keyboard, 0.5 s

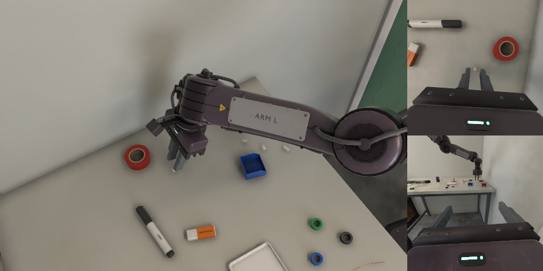R 640 715 731, -93 7 -37, -37 -10 92, 110. L -121 784 450, -32 93 -19, -51 0 86, 22. Camera 825, -6 83 55, 100 7 0

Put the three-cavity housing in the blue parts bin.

L> a7 f18 s4 e1
